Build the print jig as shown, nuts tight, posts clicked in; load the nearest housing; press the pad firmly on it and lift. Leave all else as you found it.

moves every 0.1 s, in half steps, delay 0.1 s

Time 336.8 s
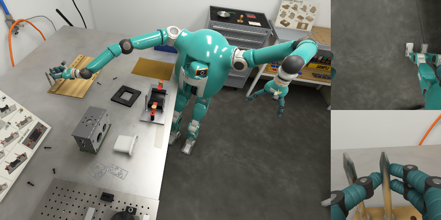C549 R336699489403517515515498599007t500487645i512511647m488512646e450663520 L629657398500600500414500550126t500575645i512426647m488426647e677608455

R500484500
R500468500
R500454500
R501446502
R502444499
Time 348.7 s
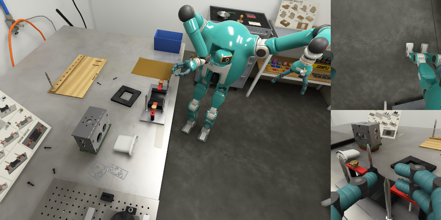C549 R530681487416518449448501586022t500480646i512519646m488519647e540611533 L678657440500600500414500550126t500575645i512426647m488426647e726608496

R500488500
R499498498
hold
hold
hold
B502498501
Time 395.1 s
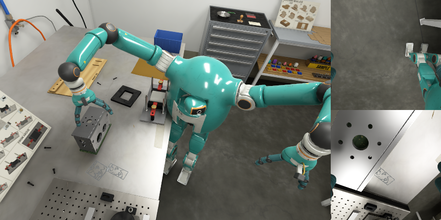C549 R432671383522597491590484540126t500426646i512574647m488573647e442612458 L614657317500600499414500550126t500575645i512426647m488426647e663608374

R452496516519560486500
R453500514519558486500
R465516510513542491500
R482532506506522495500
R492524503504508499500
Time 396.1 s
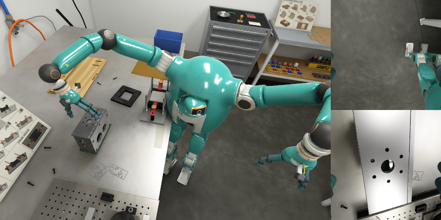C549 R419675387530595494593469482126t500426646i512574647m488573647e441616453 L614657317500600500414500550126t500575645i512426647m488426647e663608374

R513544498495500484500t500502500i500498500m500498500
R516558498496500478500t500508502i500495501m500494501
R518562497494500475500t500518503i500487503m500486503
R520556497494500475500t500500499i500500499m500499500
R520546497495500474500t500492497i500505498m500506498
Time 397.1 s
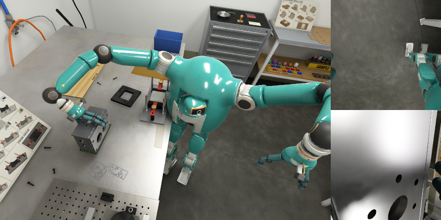C549 R429696385568572486571431487124t500429646i512570647m488569647e434635450 L614657317500600500414500550126t500575645i512426647m488426647e663608374

hold
hold
hold
hold
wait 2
R501500502
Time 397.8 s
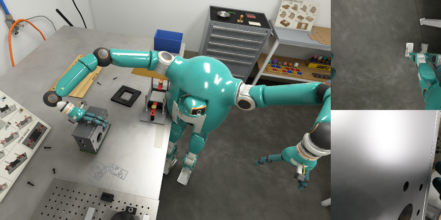C549 R431697385572568485567426488124t500429645i512570647m488570647e434638450 L614657317500600500414500550126t500575645i512426647m488426647e663608374

hold
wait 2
Rt500507501
Rt500522505
Rt500531506
Rt500532504
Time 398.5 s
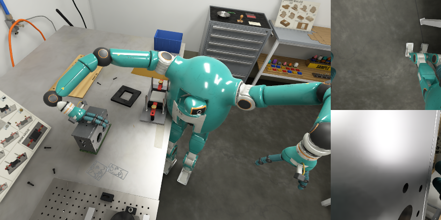C549 R431697385572568485567426488116t500436647i512570647m488570647e434638450 L614657317500600500414500550126t500575645i512426647m488426647e663608374

Rt500535498
Rt500536492
Rt500535488
Rt500532483
Rt500529477
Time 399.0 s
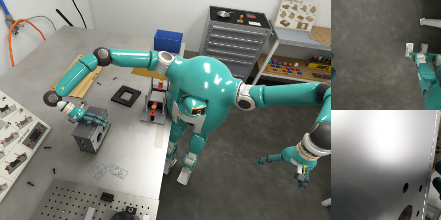C549 R431697385572568485567426488062t500491645i512570647m488570647e434638450 L614657317500600500414500550126t500575645i512426647m488426647e663608374

R502500499t500526474
Rt500521471
Rt500516469
Rt500511469
Rt500510473
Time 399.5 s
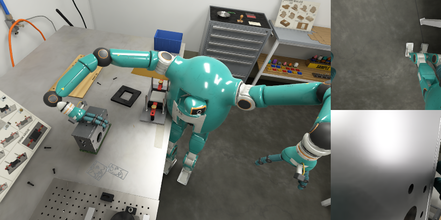C549 R431698385572568485567426488027t500525613i512570647m488570647e434638450 L614657317500600500414500550126t500575645i512426647m488426647e663608374

hold
hold
Rt500503481i500493500m500493500
Rt500501493i500486503m500489502
Rt500496499i500488502
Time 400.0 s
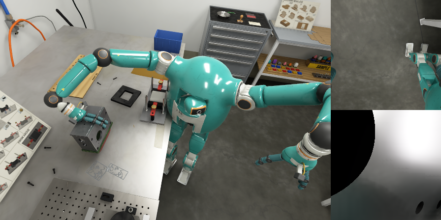C549 R431698385572567485566426488021t500530599i512569647m488569647e433638450 L614657317500600499414500550126t500575645i512426647m488426647e663608374

Rt500490505m500494501
Rt500490504
Rt500493501
Rt500500495
Rt500502494
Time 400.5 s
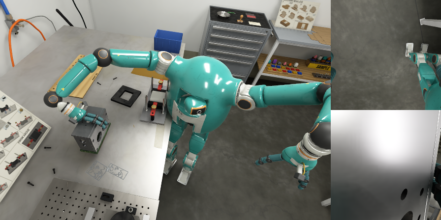C549 R431697385573566485565425489024t500517609i512557648m488559648e434638450 L614657317500600499414500550126t500575645i512426647m488426647e663608374

Rt500502493
Rt500501495
Rt500500495
hold
hold
R498488501t500501496
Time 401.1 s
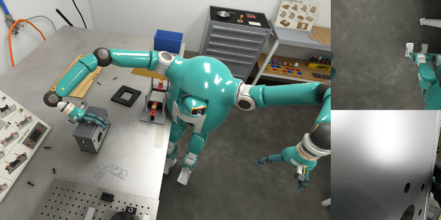C549 R431697385572567485566426488025t500515608i512557648m488558648e434638450 L614657317500600500414500550126t500575645i512426647m488426647e663608374

R498474501
R498456501
R500440500500500500500
R502430499
R503434500
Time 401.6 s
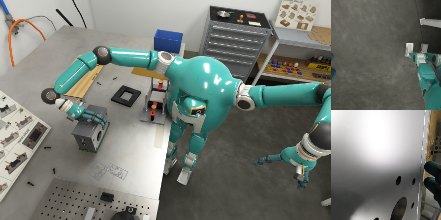C549 R431691385573567485566426487031t500510615i512557648m488558648e434635451 L614657317500600500414500550126t500575645i512426647m488426647e663609374

R503458500
R500480500
hold
hold
hold
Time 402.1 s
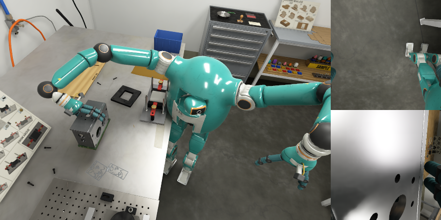C549 R431683385573567485566426487031t500510616i512557648m488558648e435632451 L614657317500600500414500550126t500575645i512426647m488426647e663608374

hold
hold
hold
Rt500513486i500494499m500492499
Rt500515488i500488500m500487500
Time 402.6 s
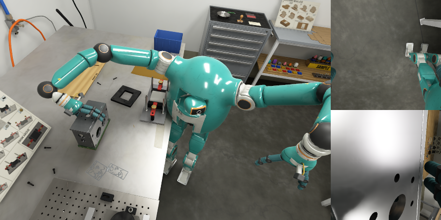C549 R431683385573567485566426488031t500510616i512557648m488558648e435632451 L614657317500600500414500550126t500575645i512426647m488426647e663608374

Rt500515490i500489500m500487500
Rt500515488i500489499m500489499
Rt500515482i500491498m500489498
Rt500516479i500491498m500487498
Ri500488498m500483498
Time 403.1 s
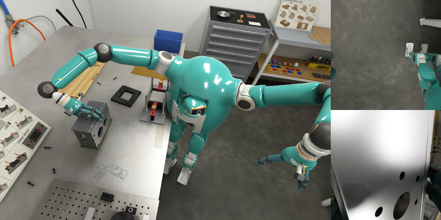C549 R431683385573567485566426488013t500516619i512547647m488547646e435632451 L614657317500600500414500550126t500575645i512426647m488426647e663608374

Ri500484498m500479498
Ri500481497m500477497
Ri500479498m500478498
hold
Ri500505502m500505502
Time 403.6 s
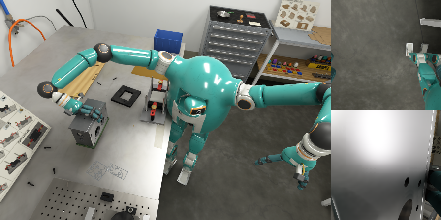C549 R431683385573567485566426488001t500519617i512537645m488537645e435632451 L614657317500600500414500550126t500575645i512426647m488426647e663608374

Ri500508503m500508503
R498480501i500508502m500509502
R498468501i500505501
R501456502i500498500m500497500
R497446502i500491499m500490499
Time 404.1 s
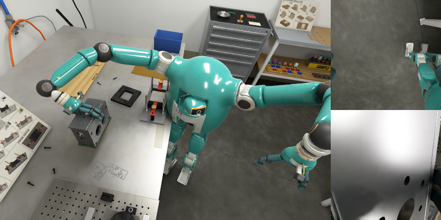C549 R431680385573567485566426488010t500522616i512548648m488549648e435632451 L614657317500600500414500550126t500575645i512426647m488426647e663608374

R498458501
hold
R500492503i500495500m500494500
Ri500495500m500494500
hold
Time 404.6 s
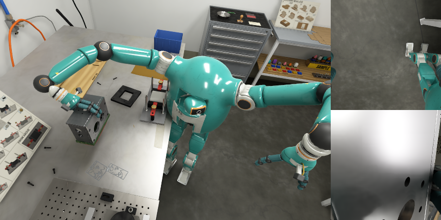C549 R430675385573567485566426487006t500522615i512544646m488545647e435630451 L614657317500600500414500550126t500575645i512426647m488426647e663608374

hold
R501488502
R503488500
hold
hold
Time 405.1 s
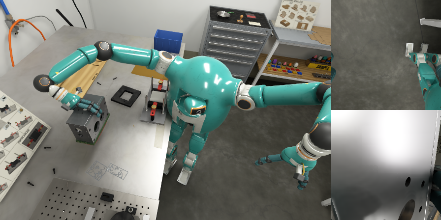C549 R431674385573567485566426488006t500522615i512544646m488545646e436630451 L614657317500600500414500550126t500575645i512426647m488426647e663608374

hold
hold
B496501498
B485502492
B470505483
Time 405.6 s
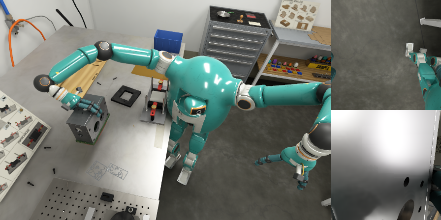C549 R431675386573567485566426487006t500521615i512544646m488544646e436629452 L614657317500600500414500551126t500575645i512426647m488426647e663608374

B457508475
R508484514 B448509470
B445510469
B448510470
B456508474
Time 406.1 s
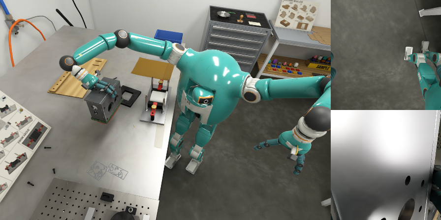C549 R443674420571567478564426481006t500522615i512544646m488544646e452630481 L618657333500600499419501559126t500575645i512426647m488426647e671608383

B468505481
R496490495500500503500 B483503490
hold
hold
hold
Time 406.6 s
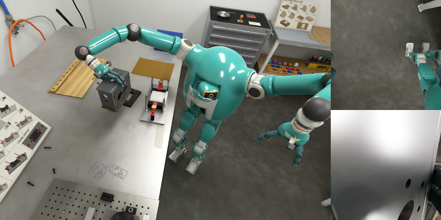C549 R450674435569567474563426478006t500521616i512544646m488543646e465629501 L620657340500600499422500563126t500575645i512426647m488426647e677608388

hold
hold
hold
hold
hold
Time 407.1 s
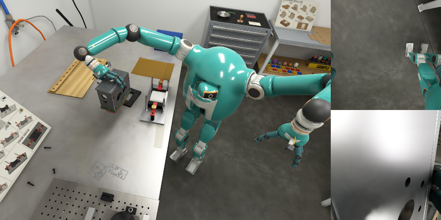C549 R450674435569567474563426478005t500522616i512544646m488544646e464629500 L620657339500600500422500563126t500575645i512426647m488426647e677608388

hold
hold
R518474511501498502500
R539454519501496502500
R559434529500496503500
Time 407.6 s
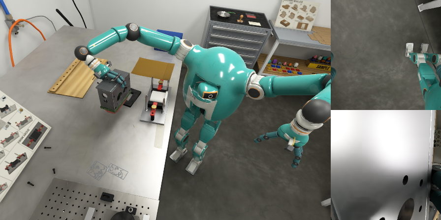C549 R452672436570567475563426478006t500521616i512543646m488544646e464628501 L620657339500600500422500563126t500575645i512426647m488426647e677608388

R570426535501494504500 L504500502
R577428538502494503500
R582436537501492502500
R586446539501492502500
R591454542501492502500
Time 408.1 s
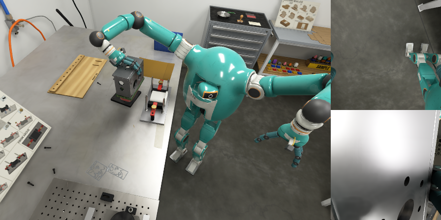C549 R473657445570568479566427482005t500521616i512543646m488543646e469620519 L620657339500600500422500563126t500575645i512426647m488426647e677608388

R594466543500492503500
R595478544500492503500
R595496544501492502500
R590510541501492502500
R574526533501492502500
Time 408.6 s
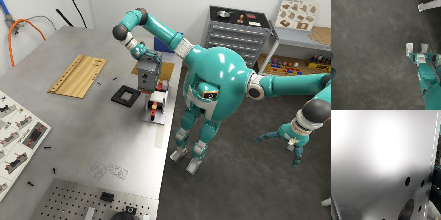C549 R499653456571569485568428486006t500522616i512544646m488544646e473621536 L620657339500600500422500563126t500575645i512426647m488426647e677608388

R553536525
R527542513
R507536502
R497520500
hold
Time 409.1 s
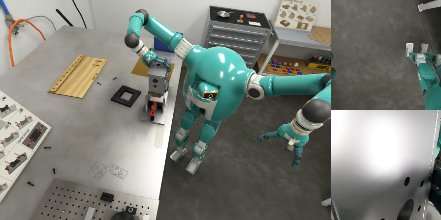C549 R509665461571569487568428488006t500521616i512544646m488544646e474625542 L620657339500600500422500563126t500575645i512426647m488426647e677608388

hold
hold
R497500500501498502500
R496510498502498503500
R496516498
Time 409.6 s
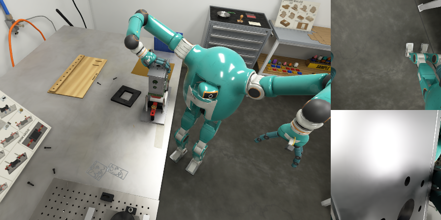C549 R509667461571569488568428488006t500522616i512544646m488544646e474626542 L620657339500600500422500563126t500575645i512426647m488426647e677608388

R499516498
R501516502e503496500
R500516503
R498516501
R498516501
